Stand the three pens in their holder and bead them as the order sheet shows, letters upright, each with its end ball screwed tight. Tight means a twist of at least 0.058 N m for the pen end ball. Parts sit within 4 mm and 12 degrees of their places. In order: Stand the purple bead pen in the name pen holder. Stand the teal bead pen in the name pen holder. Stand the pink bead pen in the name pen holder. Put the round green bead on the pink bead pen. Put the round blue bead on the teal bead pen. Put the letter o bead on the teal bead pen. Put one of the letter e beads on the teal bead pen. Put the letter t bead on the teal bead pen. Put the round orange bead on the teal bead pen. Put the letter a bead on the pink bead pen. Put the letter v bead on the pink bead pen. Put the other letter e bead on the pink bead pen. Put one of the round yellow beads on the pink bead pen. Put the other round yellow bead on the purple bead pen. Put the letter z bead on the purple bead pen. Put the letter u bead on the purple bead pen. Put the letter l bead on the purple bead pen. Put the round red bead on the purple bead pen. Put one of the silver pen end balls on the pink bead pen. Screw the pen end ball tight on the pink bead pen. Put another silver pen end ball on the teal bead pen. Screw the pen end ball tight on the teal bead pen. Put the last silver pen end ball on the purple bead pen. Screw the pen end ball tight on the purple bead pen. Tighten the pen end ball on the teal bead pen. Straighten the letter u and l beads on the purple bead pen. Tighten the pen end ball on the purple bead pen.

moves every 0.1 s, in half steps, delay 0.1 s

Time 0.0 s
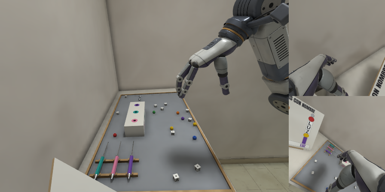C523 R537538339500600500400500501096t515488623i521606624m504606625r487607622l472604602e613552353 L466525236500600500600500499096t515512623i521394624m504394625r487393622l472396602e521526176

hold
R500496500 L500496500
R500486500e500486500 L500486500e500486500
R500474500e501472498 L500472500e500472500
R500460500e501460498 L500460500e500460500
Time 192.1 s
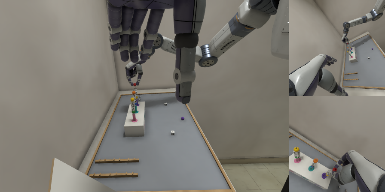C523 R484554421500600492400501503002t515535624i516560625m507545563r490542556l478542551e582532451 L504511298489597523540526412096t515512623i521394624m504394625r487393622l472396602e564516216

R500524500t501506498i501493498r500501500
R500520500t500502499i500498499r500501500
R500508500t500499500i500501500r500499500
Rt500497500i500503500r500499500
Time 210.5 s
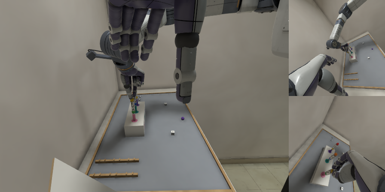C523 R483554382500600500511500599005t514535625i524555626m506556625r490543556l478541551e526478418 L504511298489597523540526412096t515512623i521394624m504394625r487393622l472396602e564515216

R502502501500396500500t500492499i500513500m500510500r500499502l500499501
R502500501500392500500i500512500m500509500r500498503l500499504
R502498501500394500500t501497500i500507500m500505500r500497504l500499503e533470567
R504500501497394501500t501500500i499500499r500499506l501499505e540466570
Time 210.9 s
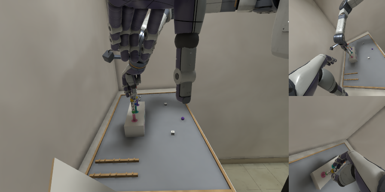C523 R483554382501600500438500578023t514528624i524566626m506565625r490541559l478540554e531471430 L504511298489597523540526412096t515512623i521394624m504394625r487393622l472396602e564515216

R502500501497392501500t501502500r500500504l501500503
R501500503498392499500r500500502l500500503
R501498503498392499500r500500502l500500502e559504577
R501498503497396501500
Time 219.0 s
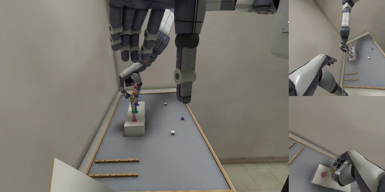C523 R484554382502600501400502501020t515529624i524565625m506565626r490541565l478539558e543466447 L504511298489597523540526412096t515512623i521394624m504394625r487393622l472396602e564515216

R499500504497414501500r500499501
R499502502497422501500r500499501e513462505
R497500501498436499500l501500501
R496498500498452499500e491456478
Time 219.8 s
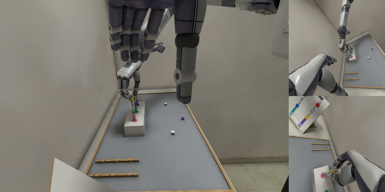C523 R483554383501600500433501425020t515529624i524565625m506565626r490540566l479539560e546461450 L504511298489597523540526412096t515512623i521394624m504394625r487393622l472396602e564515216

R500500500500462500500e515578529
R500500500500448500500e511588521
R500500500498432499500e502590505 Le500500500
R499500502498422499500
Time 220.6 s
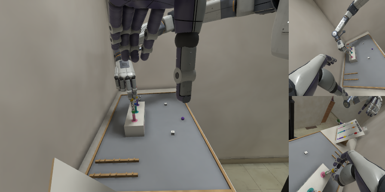C523 R483554383501600499538499407020t515529624i524565625m506565626r490540566l479539560e538487442 L504511298489597523540526412096t515512623i521394624m504394625r487393622l472396602e564515216

R499500497500392500500
R498500499502390501500t500504500i500495500m500495500e447490400
R498500499504392501500
R496496500504406501500t500504500i500495500m500494500e469486422
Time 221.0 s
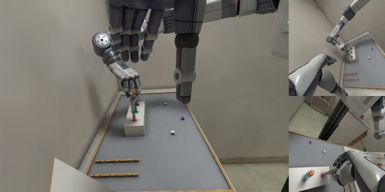C523 R483554383501600498593499462014t515532624i524561625m506561626r490540566l479539560e528487422 L504511298489597523540526412096t515512623i521394624m504394625r487393622l472396602e564516216

R497498501502444501500t500504500i500495500m500494500
R497498501i500495500m500494500
Rt500504500i500495500m500494499
R499500502502514501500t501500500i500499500
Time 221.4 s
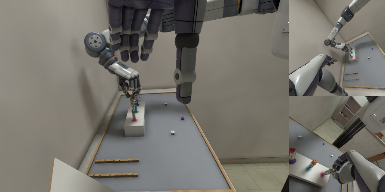C523 R483554383501600499599499486006t515535624i524556626m506555626r490540566l479539560e526485417 L504511298489597523540526412096t515512623i521394624m504394625r487393622l472396602e564516216

R499502502502554501500t501506498i499498498m500498498r500500499l500500499
R499502502502590501500t501512496i499495498m500496498r500500497l500500497e528502570
R501500503502606501500t501515495i498494498m500495498
R501500503500608500500m500495498r500500497l501500497e546496594
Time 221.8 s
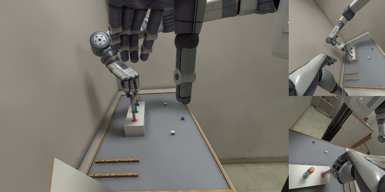C523 R483554383500600501576500436003t515537624i524556625m506554625r490540564l479539557e531486429 L504511298489597523540526412096t515512623i521394624m504394625r487393622l472396602e564516216

R501500503500610500500i498492497m500494497r500500497l501501498
R502500501500610500500t502512496r500500497l501501498e560486590
R502500501499610502500r500500497l500500498
R502498501499604502500r500500497l500500498
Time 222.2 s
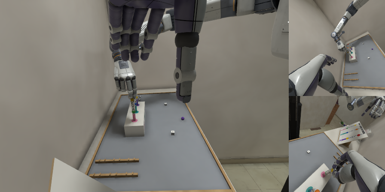C523 R483554383501600501506501400003t515537624i524556625m507554625r491540560l479540555e543483448 L504511298489597523540526412096t515512623i521394624m504394625r487393622l472396602e564515216

R503498499497590501500e542464547
R501500498499576502500r500501498l500501498
R501500498499568502500e513440511
R501498498500558500500
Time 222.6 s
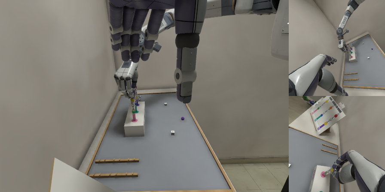C523 R483554383501600500448501414003t515537624i524556625m507554625r491541558l479541552e549474454 L504511298489597523540526412096t515512623i521394624m504394625r487393622l472396602e564516216

R503498499500552500500r499501499l500501499e500454496
R503500499500548500500e502484501
R503500499498548499500t502512496i499493498m499495498r499501499l500501499e506510507
R501500498500556500500t502513496r500501499e508544512
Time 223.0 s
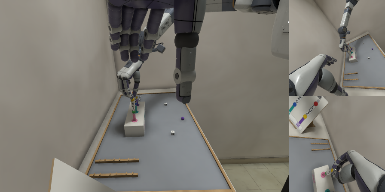C523 R483554383501600500421501439003t515537624i524556625m507554625r490541557l478542551e549469455 L504511298489597523540526412096t515512623i521394624m504394625r487393622l472396602e564516216

R499500497502568501500
R497500501502578501500i498493497r500502499
R496500499500590500500i497492497
R497500497500602500500
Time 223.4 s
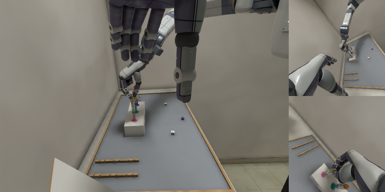C523 R483554383501600499400501491002t514538624i524556626m506553625r490543556l478542551e548478453 L504511298489597523540526412096t515512623i521394624m504394625r487393622l472396602e564515216

R499500497502608501500e442522436
R498500499503610499500
R498500499503610499500
R499500497503610497500e448524417
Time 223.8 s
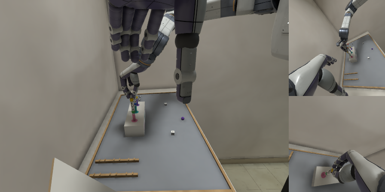C523 R483554383500600498424501565002t514538624i524557626m506553625r490543556l478542551e536484440 L504511298489597523540526412096t515512623i521394624m504394625r487393622l472396602e564516216

R499500497503610497500
R501500498503610497500e461514420
R500502500501608496500e463478422
R500500500501606496500e469456429
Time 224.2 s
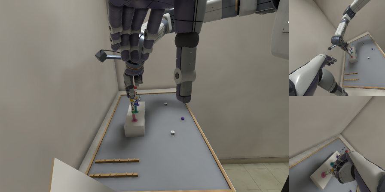C523 R483554382500600499495501600002t514538624i524556626m506553625r490543556l478542551e528485423 L504511298489597523540526412096t515512623i521394624m504394625r487393622l472396602e564516216

R500498500501572498500e481468453
R500498500501530498500i498490496m500497499
R502500501t503510497i498491497m500498499
Rt502507497i498492497m500499499
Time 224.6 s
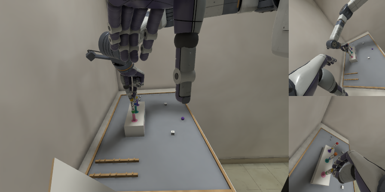C523 R483554382500600500527500596002t515538624i524556626m506553625r490543556l478542551e525481417 L504511298489597523540526412096t515512623i521394624m504394625r487393622l472396602e564515216

Ri498493497
hold
Rt501505499i499496499m500499500
R500500500500496500500t500501500i500499500m500500501e497492497
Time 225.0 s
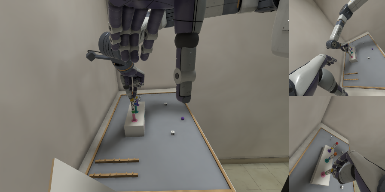C523 R483554382501600500527500596003t515537623i524557626m506553625r490543556l478542551e525481417 L504511298489597523540526412096t515512623i521394624m504394625r487393622l472396602e564515216

R500498500500478500500t500499500i500502500m500502500e499472502
R500498500500438500500t500497500i500504500m500504500e506462519
R500500500500406500500t500493500i500508500m500510500r500499501l500499501
R504502501498394499500t500492500i500507499m500511500r500499502l500500503
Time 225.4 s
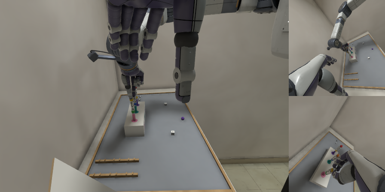C523 R483554382501600500487500599011t515534624i524561626m506558625r490543556l478542551e526474421 L504511298489597523540526412096t515512623i521394624m504394625r487393622l472396602e564515216

R502500501497394501500t500496500i500504499m501509500r500498506l500499504
R501498503497394501500m501503501r500499504l501498506
R502500501498394499500i500499500r500497504e543476573
R502500501500394500500m500499500r500498504l500499502
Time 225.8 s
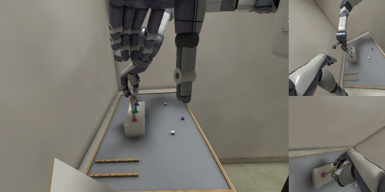C523 R483554382501600500419501559021t515529624i524565625m507565626r490541561l479540557e534469436 L504511298489597523540526412096t515512623i521394624m504394625r487393622l472396602e564516216

R500500500497394501500t500500501l500500502e552482572
R499498502497392501500
R501500503497398501500r500501501
R501502503497414501500r500501501l501499501
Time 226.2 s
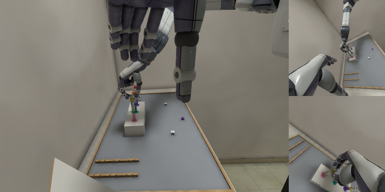C523 R484554382501600501401501484020t515529625i524564625m506565625r490539565l478540559e544466449 L504511298489597523540526412096t515512623i521394624m504394625r487393622l472396602e564515216

R499500502498424499500r500501501
R497500501498434499500
R496498500497450501500
R495498502497462501500e495476485
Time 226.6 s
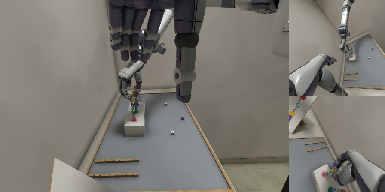C523 R484554383501600500421501439020t515529625i524564625m506565625r490540566l479539560e546458449 L504511298489597523540526412096t515512623i521394624m504394625r487393622l472396602e564515216

R497498503500466500500e504508506
R497500501500466500500
R499500502500466500500e516562532
R501502503500462500500
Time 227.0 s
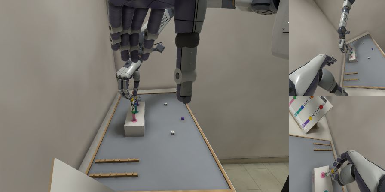C523 R483554383501600500438501421020t515529625i524564625m506565625r490540566l479539560e547465452 L504511298489597523540526412096t515512623i521394624m504394625r487393622l472396602e564516216

R500502500500446500500e511588521
R499500497498432499500e502596505
R499502502498424499500
R497500501499408502500
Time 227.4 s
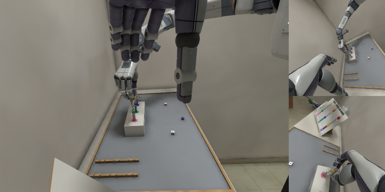C523 R483554383501600500480500402020t515529625i524564625m506565625r490540566l479539560e547482453 L504511298489597523540526412096t515512623i521394624m504394625r487393622l472396602e564516216

R496498500499396502500
R499500497500394500500e436518419
R499500497500392500500
R499500497500392500500
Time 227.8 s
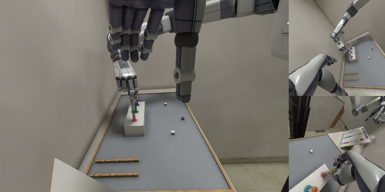C523 R483554383500600499555499416020t515529625i524564625m506565625r490540566l479539560e535487437 L504511298489597523540526412096t515512623i521394624m504394625r487393622l472396602e564515216

R498502499502392501500t500506499i500496500m500495500e444492398
R496500499502392501500
R496498499504404501500t500506500i500496500m500495500
R500500500504444501500i500496500m500495500
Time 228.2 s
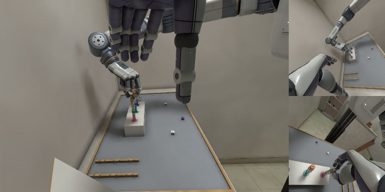C523 R483554382501600498598498478011t515535624i524560625m506560625r490540566l479539560e526487419 L504511298489597523540526412096t515512623i521394624m504394625r487393622l472396602e564516216

R499498504504482501500t500503500i500496500m500495500
R499500504t500505500i500496500m500495500
R499500502502514501500t500501500i499495500m500495500e499494504
R500500500502554501500t501504499i499499500m500498499
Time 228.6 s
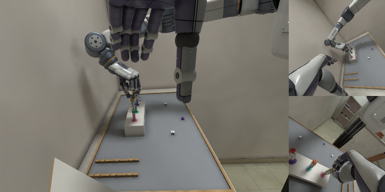C523 R483554383501600499598499482005t514536625i524557626m507556626r490540566l479539560e526486417 L504511298489597523540526412096t515512623i521394624m504394625r487393622l472396602e564516216

R499502502502590501500t502510496i499497498m499496497r500500498l500501498e528502570
R500502504500606500500t502516494i499495497m499495496r500500497l500500497
R500500504500610500500l501500497e551498598
R501500503500612500500i498493498m500494498r500500497l501500497
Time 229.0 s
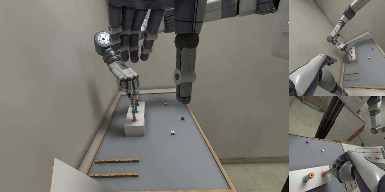C523 R483554383501600501562500421002t514539624i524558625m506554624r490540563l479539557e533486434 L504511298489597523540526412096t515512623i521394624m504394625r487393622l472396602e564516216

R503498499500610500500i498492497r500500497e560486590
R503498497499610502500m500496498l500500498
R503498499499604502500i498491497r500500497l500500498e558472568
R503498499497590501500e544460548
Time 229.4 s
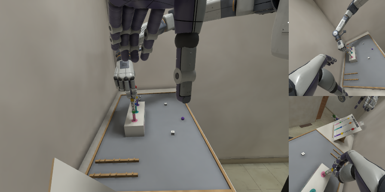C523 R483554383501600501487501401001t514539624i524557625m506553624r490540560l479539554e546482451 L504511298489597523540526412096t515512623i521394624m504394625r487393622l472396602e564516216

R501498498497576501500r500501497l500501498e525450526 Le500498500
R501500498499568502500
R501500498499560502500
R501498496500550500500r499501499l500501499
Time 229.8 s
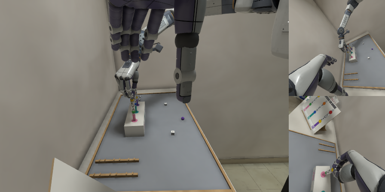C523 R483554383501600500440500420001t514539624i524557625m506553624r490541557l479540552e549471455 L504511298489597523540526412096t515512623i521394624m504394625r487393622l472396602e564515216

R501498496501548498500e501476498
R501500498500548500500e506510507
R500500500500554500500t503512496m500497499r500501499l500501499e508532512
R500500500500564500500
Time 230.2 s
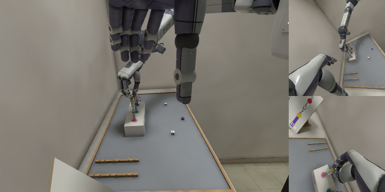C523 R484554383501600500415501447001t514539624i524557625m506554624r490542556l478541552e550472455 L504511298489597523540526412096t515512623i521394624m504394625r487393622l472396602e564515216

R498500499502570501500
R498500499502580501500e476524478
R497500497502596501500
R497500497502606501500e444518439
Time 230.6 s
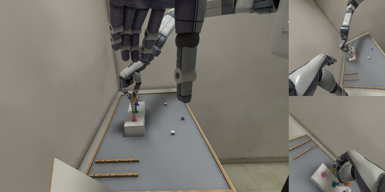C523 R483554383501600499400501505001t514539624i524557625m506554625r490542556l478542551e545478451 L504511298489597523540526412096t515512623i521394624m504394625r487393622l472396602e564516216

R496500499503608499500
R498500499501608498500
R501500498503610499500e447522419
R500500500503610499500
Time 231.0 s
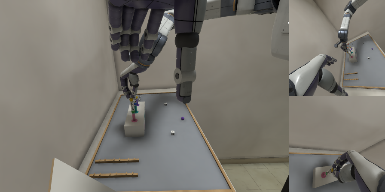C523 R483554382500600499435501576002t514539624i524557625m506554625r490542556l478542551e534482436 L504511298489597523540526412096t515512623i521394624m504394625r487393622l472396602e564516216

R498500499503608497500e463528422
R500502500501608496500e464498423
R501502498501608496500e468468424
R500498500501586498500e476470442
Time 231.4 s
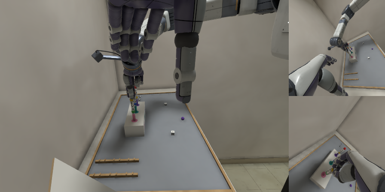C523 R483554382500600500509500600001t514539624i524557625m506554624r490542556l478542551e526482420 L504511298489597523540526412096t515512623i521394624m504394625r487393622l472396602e564515216

R500498500501542498500
R500500500i497491496r500501500
hold
hold
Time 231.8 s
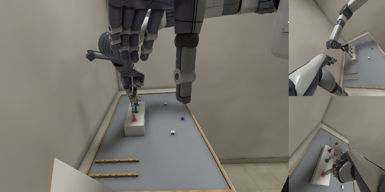C523 R483554382500600500528500596002t514539624i524557625m506554624r490543556l478542551e525481417 L504511298489597523540526412096t515512623i521394624m504394625r487393622l472396602e564515216

hold
R501500498500496500500t503509497i499492497m500498499
R500500500500486500500t501503499i500497499m500499500
R499500502500452500500t500499500i500501500m500501500e507478522
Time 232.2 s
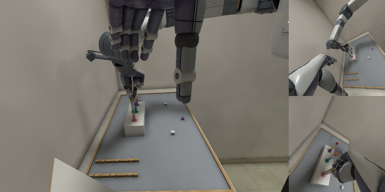C523 R483554382501600500523500597002t515539624i524558625m506554625r490543556l478542551e525481417 L504511298489597523540526412096t515512623i521394624m504394625r487393622l472396602e564515216

R502500501498414499500t499497500i499503500m500504500
R502500501498396499500t499495500i500505500m500506500e519464552
R502500501499394502500t500492500i500507500m500511501r500498503l501498502
R502500501499394502500i500505500m500509501r500498506l500499503e533470567
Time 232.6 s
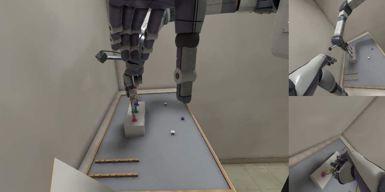C523 R483554382501600500454500589013t514533624i524563625m506560625r490542557l478542551e529474427 L504511298489597523540526412096t515512623i521394624m504394625r487393622l472396602e564515216

R502500501498394499500i500501500m500505500r500499504l501498506
R502498501498394499500r500500503l500499503e546474572
R502500501497394501500m501499500r500500502l501498503
R501500503497394501500l501499503e554484567
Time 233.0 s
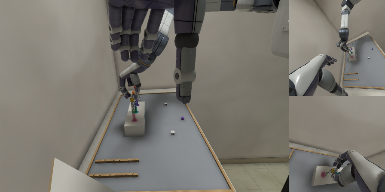C523 R483554382501600500404501529020t514529624i524564625m506565625r490541562l478539556e539468443 L504511298489597523540526412096t515512623i521394624m504394625r487393622l472396602e564515216

R501500503497394501500r500500502
R499498502497406501500r500500502
R497500503498420499500r500500502e517462511
R497500501498430499500r500500502l500500501
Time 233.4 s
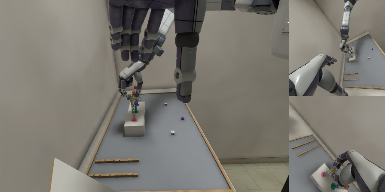C523 R484555383501600501409501459020t514529624i524564625m507564625r490541564l479539559e546463450 L504511298489597523540526412096t515512623i521394624m504394625r487393622l472396602e564516216

R496498500497446501500
R496498500497462501500r500499501e488462474
R497498503500470500500e496488492
R497500503500472500500
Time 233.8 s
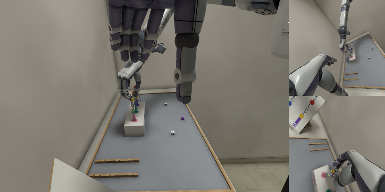C523 R483554383501600500427500432020t514529624i524564625m507564625r490540566l479539560e545456446 L504511298489597523540526412096t515512623i521394624m504394625r487393622l472396602e564515216

R499500502500470500500
R501500503500468500500
R500500500500464500500e517570530
R498502499500450500500e511588521
